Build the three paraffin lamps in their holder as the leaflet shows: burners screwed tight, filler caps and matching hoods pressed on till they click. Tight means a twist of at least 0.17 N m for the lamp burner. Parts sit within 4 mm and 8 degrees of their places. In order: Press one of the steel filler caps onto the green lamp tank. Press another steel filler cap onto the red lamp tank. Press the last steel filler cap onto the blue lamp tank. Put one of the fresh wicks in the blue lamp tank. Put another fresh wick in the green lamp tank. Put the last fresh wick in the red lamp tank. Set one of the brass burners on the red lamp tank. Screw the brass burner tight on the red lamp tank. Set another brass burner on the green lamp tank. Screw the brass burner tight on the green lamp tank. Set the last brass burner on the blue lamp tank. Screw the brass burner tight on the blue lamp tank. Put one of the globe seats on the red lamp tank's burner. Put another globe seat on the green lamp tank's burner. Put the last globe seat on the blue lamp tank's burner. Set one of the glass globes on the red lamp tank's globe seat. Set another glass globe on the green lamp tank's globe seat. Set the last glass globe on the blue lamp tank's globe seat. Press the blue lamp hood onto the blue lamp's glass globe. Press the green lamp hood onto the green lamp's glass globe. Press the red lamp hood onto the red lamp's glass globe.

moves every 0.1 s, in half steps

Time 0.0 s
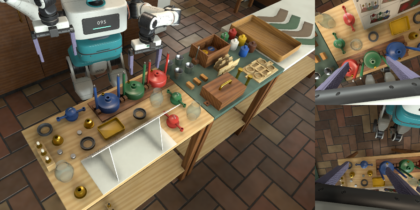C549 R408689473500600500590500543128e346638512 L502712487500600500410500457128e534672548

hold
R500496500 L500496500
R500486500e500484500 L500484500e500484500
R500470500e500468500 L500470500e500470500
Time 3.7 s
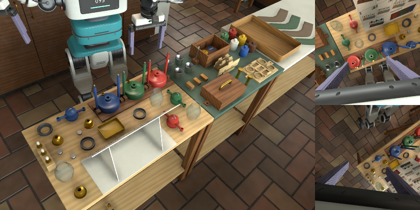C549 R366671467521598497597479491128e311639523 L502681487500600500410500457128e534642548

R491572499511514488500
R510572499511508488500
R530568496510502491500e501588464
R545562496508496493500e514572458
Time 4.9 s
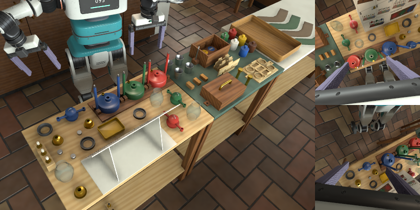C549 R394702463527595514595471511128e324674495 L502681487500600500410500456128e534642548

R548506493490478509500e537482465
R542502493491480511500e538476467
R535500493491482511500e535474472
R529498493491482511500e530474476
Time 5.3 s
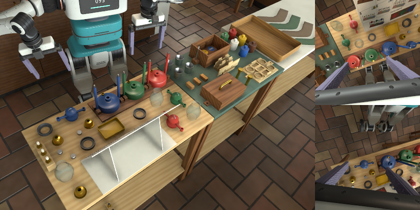C549 R403703461517598511594481528128e333669488 L502681487500600500410500457128e534642548

R523498493489484512500e527470481 Le500498500
R518496492489488512500e525468486
R516494491491490511500e522472489
R511494490492490509500e522480489
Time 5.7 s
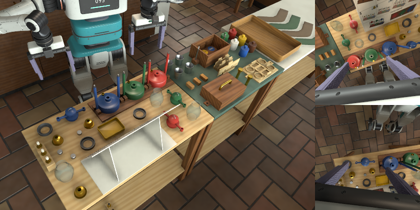C549 R407702460506600505592492538128e339662484 L502681487500600500410500456128e534642548

R508496491492492509500e516480493
R504496494494494506500e510480497
R503496497495496504500
R503496497497498503500
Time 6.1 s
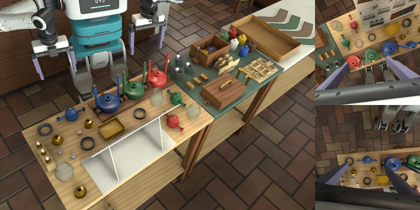C549 R409701458501600500590499543128e342658483 L502681487500600500410500456128e534642548

hold
hold
hold
B501500506
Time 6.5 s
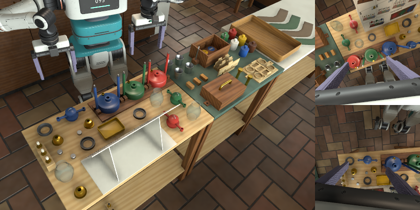C549 R409701458500600500590500544128e342658482 L502681487500600500410500456128e534642548

B502500520
B504500537
R504500501 L505500503 B505500551
B506500558
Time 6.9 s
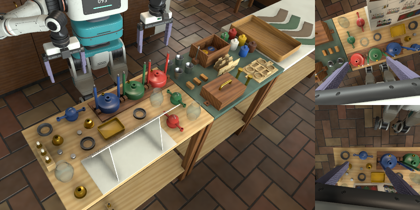C549 R423701455500600500585500553128e354658473 L513681494500600500415500447128e539642559

B506501557
R500500500 L500500500 B506501548
B504500533
R497500499 L497500499 B502500514
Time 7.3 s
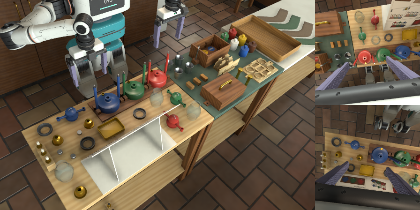C549 R445701455500600500576500564128e374658462 L528681506500600500424500435128e543642574

R493500498 L495500497 B508500501
R496500499 B523500495
B538499494
B547500494
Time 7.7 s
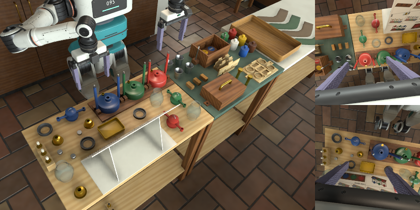C549 R449700448500600500577500564128e378658455 L532681498500600500423500436128e549642566

B547500494
B538500495
B523500497
hold
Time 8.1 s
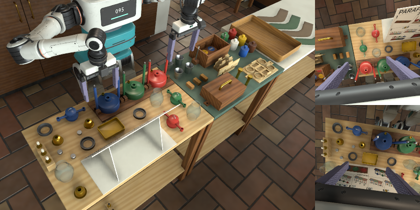C549 R458701434500600500578500563128e388658443 L543682483500600500422500437128e560642551

hold
hold
hold
hold
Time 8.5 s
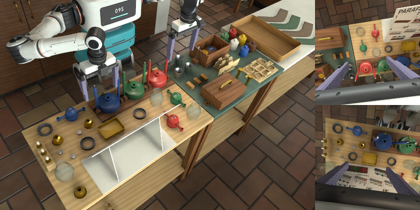C549 R458701435500600500578500563128e387658443 L542681484500600500422500437128e559642551

hold
hold
R493510498500502500469e489496504 L503514503497500499500e509498514
R484524495500506500460e475496508 L511534507494500496500e518496530
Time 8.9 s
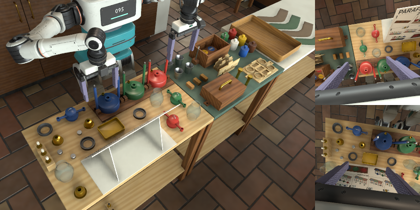C549 R457702434500600500578500562128e386658443 L542683484500600499422500437128e560642552

R468540492500514500460e459508511 L520560515488500489500e533498555
R454556488500522500460 L526584521480500483500e543514568
R449566485500528500500 L528592522477500482500
R449568487500532500460 L528588520480500485500
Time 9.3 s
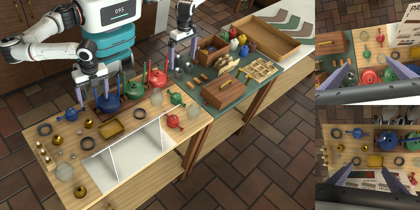C549 R448713432500600500587500549090e376662446 L547699488512598486422501437128e568645565

R449568487500534500460 L520568517487500492500
R449570485500534500460 L511542513494500496500e515530520
R449576487500530500460 L504520507
R454584488500524500460 L501506502500500500500
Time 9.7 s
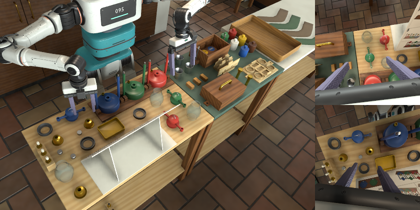C549 R437729429500600500597500526058e365667452 L550710491517597480422500437128e572651571

R460588488500518500480
R467590490500514500500
R477588493
R486580496
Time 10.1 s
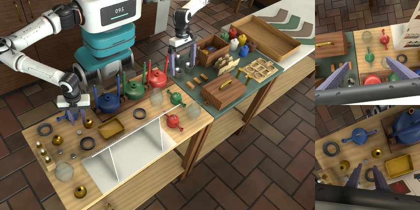C549 R430749426500600501599500516038e361671455 L550710491516597480422500437128e572651571

R493558498
R497536499
R500516500
R501504502
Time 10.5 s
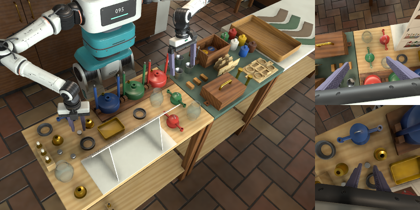C549 R428759426500600500599500516038e362673454 L550710491516597480422500437128e572651571

hold
R500500500
R500502500
R497514499
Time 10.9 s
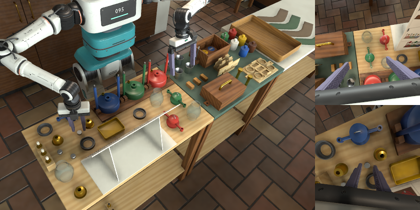C549 R429759426500600500599500516038e361673454 L550710491516597480422500437128e572651571

R497526499
R498532501
R500530500e505502496
R500518500e505498496
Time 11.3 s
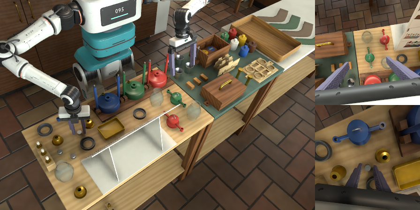C549 R428766426500600500599500516038e363674454 L550710491516597480422500437128e572651571

hold
hold
R500500500500500500476
hold
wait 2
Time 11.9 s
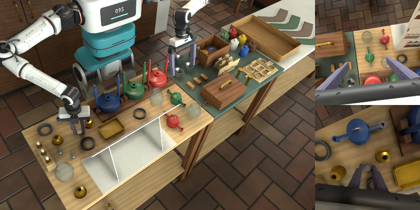C549 R428766426500600500599500516022e363674454 L550710491516597480422500437128e572651571

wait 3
R500500500500500500490
hold
hold
R500484500
R503464503
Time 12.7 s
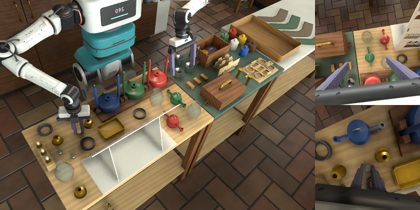C549 R428763426500600500599500516022e363673454 L550710491516597480422500437128e572651571

R515446514
R530438526500498500500
R552450542500494500500
R571466557501490502500
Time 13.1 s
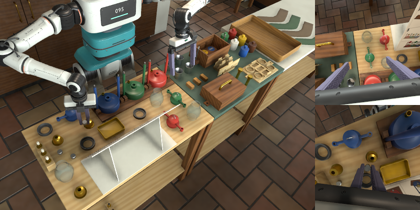C549 R437752434500600500598500519022e364672453 L550710491516597480422500437128e572651571

R582474564501486502500
R584480569500486500500e569498465
R584482569502484499500e575498467
R584480569502482499500e581498469
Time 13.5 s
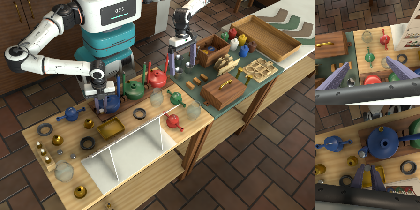C549 R456747449499600500595501530022e379672445 L550710491516597480422500437128e572651571

R584482569502482499500
R584482569499482498500
R586480569499482498500
R584480569502482499500
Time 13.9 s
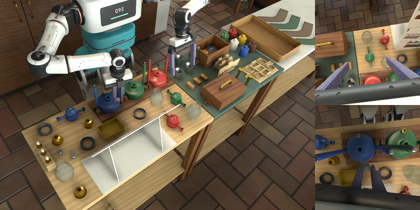C549 R474743465500600499590501543022e401672441 L550710491516597480422500437128e572651571

R584480569502482499500
R583480568499482498500e604490508
R574482573499484498500e600486516
R559482578502486499500
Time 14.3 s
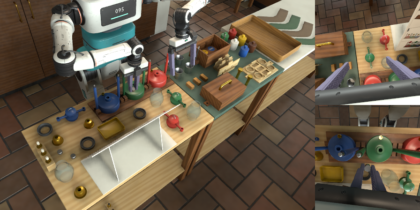C549 R491739481499600499584501555022e424670443 L550710491516597480422500437128e572651571

R529482583502486499500
R496484585501488497500
R467484585501490497500
R450484579502492499500
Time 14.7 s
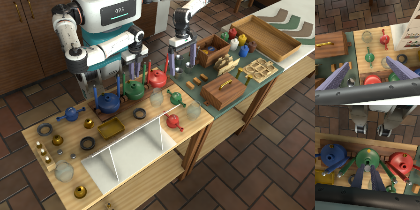C549 R488735499501600500579500562022e435669446 L550710491516597480422500437128e572651571

R455498561501496502500
R467514540501498502500
R483526520
R494530506
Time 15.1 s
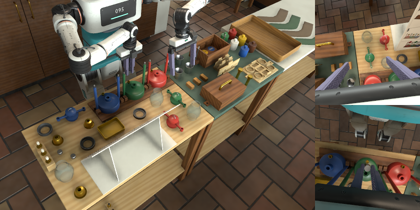C549 R482738507500600500578500563022e437670447 L550710491516597480422500437128e572651571

R498520501
hold
hold
R500512500
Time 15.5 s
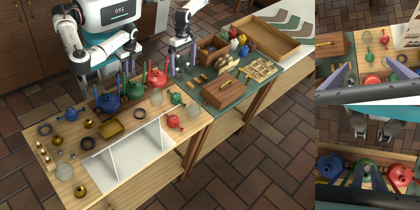C549 R482740507500600500578500563022e437672447 L550710491516597480422500437128e572651571

R500524500
R500538500
R500546500
R498538501
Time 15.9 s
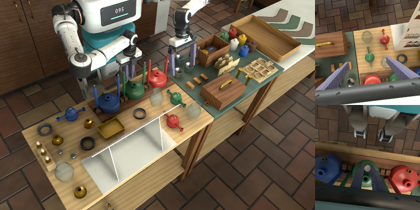C549 R482749507500600500578500563022e437676447 L550710491516597480422500437128e572651571

R500526500
R500518500
R500512500
hold
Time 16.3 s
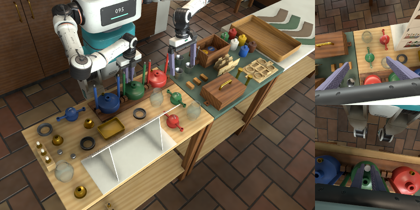C549 R482752507500600500578500563022e437679448 L550710491516597480422500437128e572651571

hold
R500500500
hold
R500502500
R500506500
R500512500
R500514500
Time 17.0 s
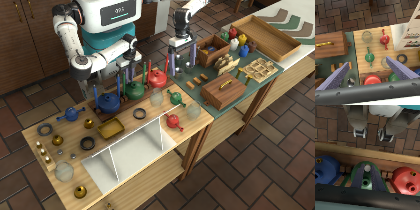C549 R482754507500600500578500563022e437679448 L550710491516597480422500437128e572651571

R500514500
hold
hold
R500508500
R500502500
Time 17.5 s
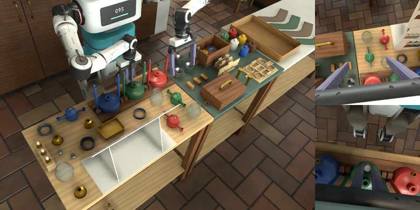C549 R482754507500600500578500563022e437679448 L550710491516597480422500437128e572651571

R500498500
R500494500
hold
hold
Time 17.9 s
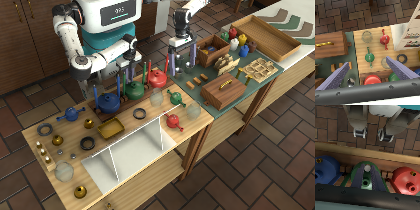C549 R482753507500600500578500563022e437679448 L550710491516597480422500437128e572651571

hold
R500500500
R500504500500500500515
R500504500500500500510
hold
